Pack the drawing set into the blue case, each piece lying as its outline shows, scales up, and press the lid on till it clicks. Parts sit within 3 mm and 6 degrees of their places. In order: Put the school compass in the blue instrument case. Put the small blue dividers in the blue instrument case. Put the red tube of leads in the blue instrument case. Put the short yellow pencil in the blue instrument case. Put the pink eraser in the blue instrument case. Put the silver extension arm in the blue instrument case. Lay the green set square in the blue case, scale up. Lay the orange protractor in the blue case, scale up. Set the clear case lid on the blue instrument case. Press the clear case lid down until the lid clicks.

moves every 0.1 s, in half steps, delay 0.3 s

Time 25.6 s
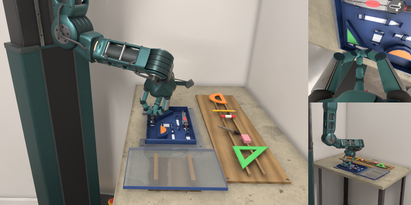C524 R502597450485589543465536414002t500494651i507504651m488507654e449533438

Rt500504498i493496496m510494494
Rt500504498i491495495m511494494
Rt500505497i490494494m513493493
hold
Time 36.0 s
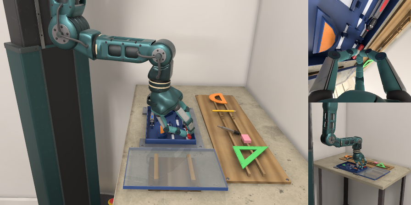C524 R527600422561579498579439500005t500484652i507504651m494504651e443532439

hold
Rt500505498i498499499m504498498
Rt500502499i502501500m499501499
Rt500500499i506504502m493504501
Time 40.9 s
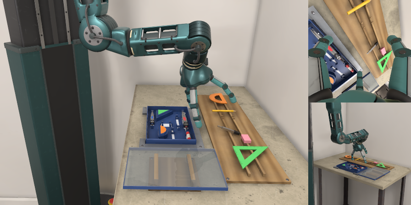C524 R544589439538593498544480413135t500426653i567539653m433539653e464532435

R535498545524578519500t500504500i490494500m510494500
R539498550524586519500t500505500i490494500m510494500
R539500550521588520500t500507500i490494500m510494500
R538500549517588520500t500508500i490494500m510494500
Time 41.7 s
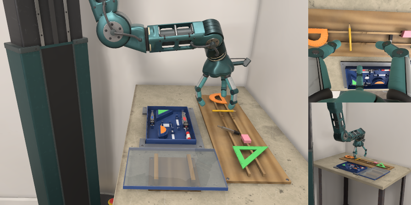C524 R558589457508600498438504421089t500442653i543525653m457525653e476529439

R509528514502524505500t500511497i490494487m510494488
R501520503t500512493i490494492m510494492
R498508499t500512489i491495496m509495496
Rt500512487i492495499
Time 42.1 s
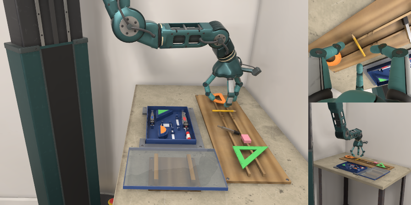C524 R562595464499600500414499450061t500453652i530517641m471517640e483527442

Rt500511490i495497499m505497499
Rt500509495i495497500m504497500
Rt500506498m504498500
Rt500505500
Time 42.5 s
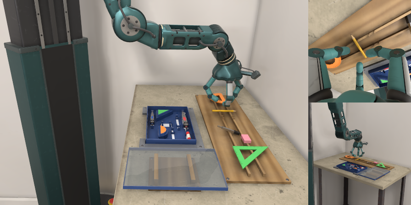C524 R562596464500600500414499450036t500469638i520512637m479512636e483527442

Rt500505500
Rt500502500i499499499
Rt500502499i496498498m503498499
Rt500502500i500500499m501500500
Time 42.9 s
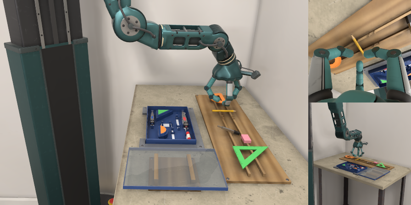C524 R562596464500600500414499450026t500476637i517510637m483510636e483527442

Ri499499499m501499499
R502508501i502501501m499501501
R504522500500502500500t500502500
R504532500
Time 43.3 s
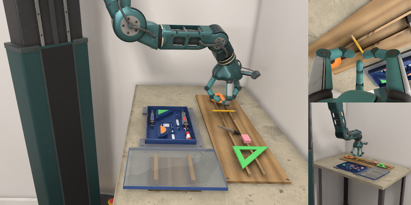C524 R562596464500600500414499450022t500479636i516509636m484509636e483527442

R502532501
R502526501501500498500
R500518500
R498512499
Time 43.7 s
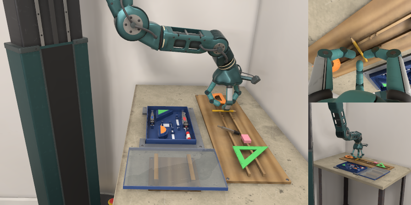C524 R563602464499600500413499450022t500481636i517510636m483510637e485526443

hold
hold
hold
Rt500503500i498499500m503499500
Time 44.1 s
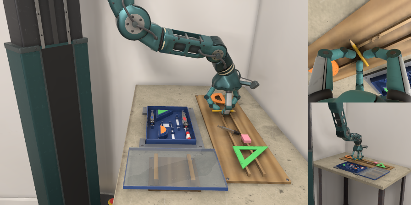C524 R563604464500600500413500450022t500481636i517510636m483510637e486526443

Rt500505500i496497500m504497500
hold
Rt500504500i496497500m505497500
Rt500504500i496497500m505497499
Rt500504500i500500499m505497499
Rt500504500i500500499m506497499
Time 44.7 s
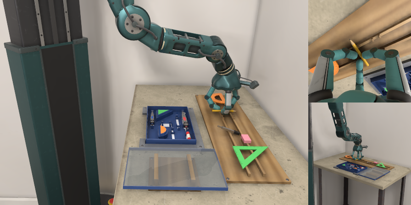C524 R563604464500600500413500450013t500486636i513507637m486508638e486526443

Rt500504500
Rt500504500m506496498
Rt500505500m506496498
hold
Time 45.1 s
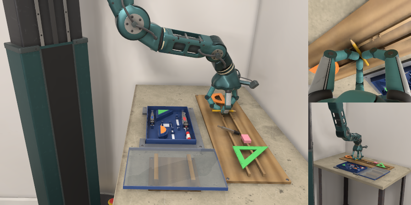C524 R562604464500600500413500450009t500491636i513508637m488507638e486526443

Rm506496499
Rm507496498
hold
Rt500502498i498499498m504498496
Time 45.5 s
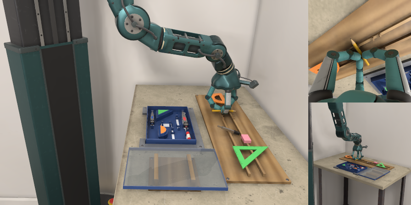C524 R562604464500600500413500450006t500494637i514508637m489506638e486526443

Rt500504497i495497497m507496494
hold
R503498495500500500500
R504492493
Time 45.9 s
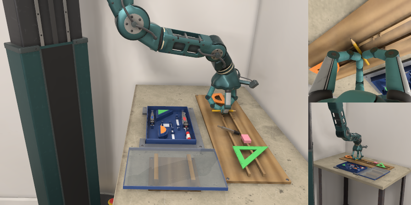C524 R562604464500600500413500450006t500495637i514508636m489506638e486526443

R504484493
R503476495t500504497i494497497
R499476497i494496496m507496495
R498482499i494497497m506497496
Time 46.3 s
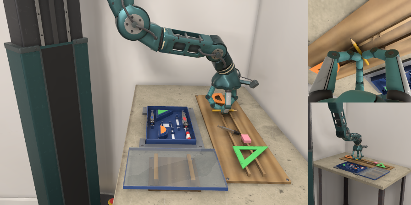C524 R563603464500600500413500451004t500495637i514508636m491505637e485526443

R499490502t500503497i495497497m505497496
hold
hold
hold
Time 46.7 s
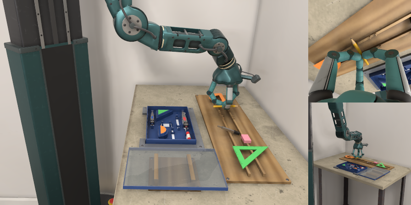C524 R563599463500600500413500451004t500495637i514508636m491505637e484526443

R496494498500490500500
R493490496501476498500
R488494493500456496500
R481498492500438496500
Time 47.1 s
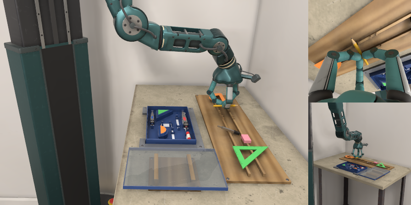C524 R563598464500600500415500448004t500495637i514508636m491505637e484526442

R478498491499422493500t500504497
R476498490497412492500i494497497m506496496
R476498490496408491500t500505496i493496496m507496495
R476496490495406488500t500506496m508495494
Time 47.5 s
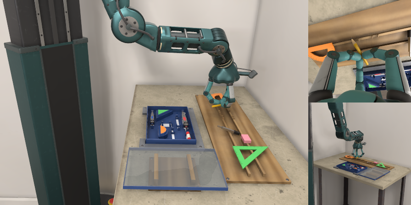C524 R559597462504600501444503417004t500495637i514508636m491505637e482527440

R476496490493406487500t500506495i492495495m509495493
R476496490491408486500t500507494i491495494m509495492
R476496490490410485500
R474496489486410484500
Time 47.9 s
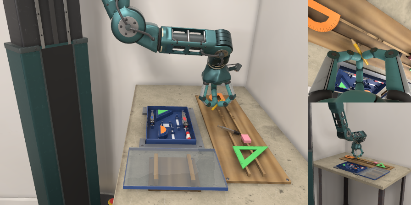C524 R554597460512599502510501401004t500495637i514508636m491505637e484527438

R473496491483410480500
R475494491482412479500
R475492491480414478500
R476492490476414476500
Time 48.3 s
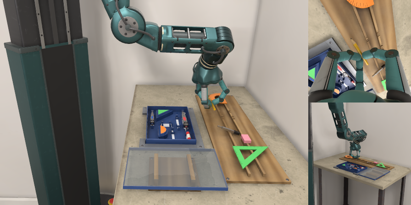C524 R549596458523597504569486429004t500495637i514508636m491505637e482527439

R476494490473414479500
R475496491469414482500
R475500491466414487500
R475502491465414493500
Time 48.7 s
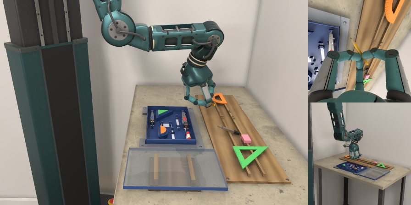C524 R543594455537593507593463496004t500495637i514508636m491505637e474530440

R473504491464414499500
R472506490464414504500
R473506491467414507500
R472508490468414510500
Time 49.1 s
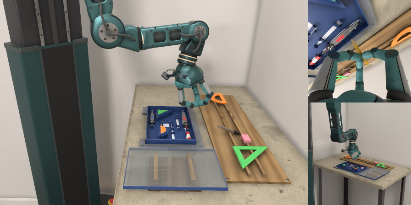C524 R538594454537593508577465554004t500495637i514508636m491505637e467531441

R472508490469414508500
R472508490471412507500
R472506490474410507500
R472506490477412506500
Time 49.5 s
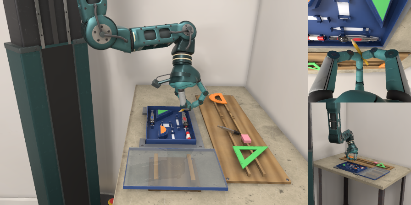C524 R532596451527596505528487595004t500495637i514508636m491505637e460532440

R473510491481420506500
R478516491486434504500
R487524495492458503500
R492528498496482500500
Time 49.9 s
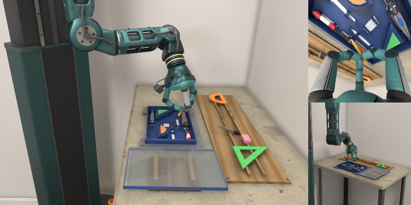C524 R525598449518598503459505591004t500495637i514508636m491505637e450533435

R498524499498494499500t500506495i492495495m508495493
R500522500t500504497i495497497m506497496
R502516501i496497498m505497497
R500512500
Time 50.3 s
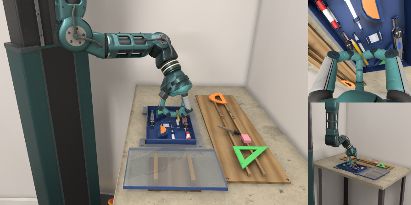C524 R524603448517598503447507584004t500495637i514508636m491505637e446532434

Rm505497496
R500502500
hold
hold
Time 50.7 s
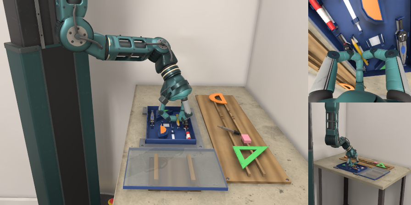C524 R524605448518598503447507584004t500495637i514508636m491505637e447533434

Rt500502498m504498497
Rt500496499i498499499m500500498
Rt500489500i501500500m495503499
Rt500488500i502501500m493504499
Rt500491500
hold
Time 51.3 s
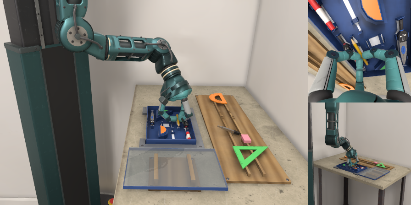C524 R524606448518598503447507584007t500491636i513508636m491505636e447533434

Rt500499500m499501501
hold
R500496500
R500488500
R500476500
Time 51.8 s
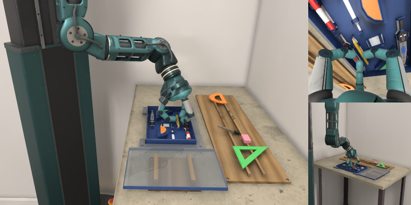C524 R524605448518598503447507584019t500482637i515509636m485509637e447533434

R500466500
R513458500499500506500
R537450499498500517500
R555448499497500523500
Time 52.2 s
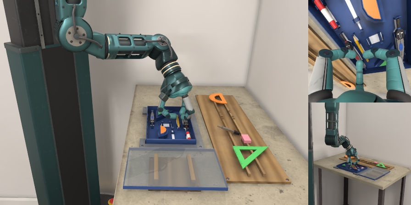C524 R524601448518598503447507584019t500482637i515509636m485509637e446532433

R556452500497500523500
R540466501498500517500
R516484499498500508500
hold
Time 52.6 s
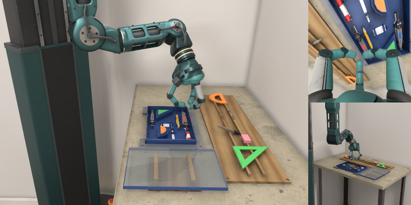C524 R533590448504600501446501584019t500482637i515509636m485509637e460532439

hold
R500500500
R503500499500506500500t500495500i505503500m495503500
R507500495499516497500t500491500i508505500m492505500
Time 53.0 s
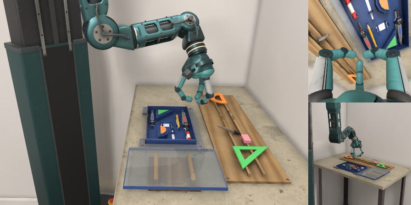C524 R535588448500600500446500584019t500482637i515509636m485509637e463532441

R512500490501534494500i507504500
R517496484502554488500
R522492480504572484500
R526492475508584481500
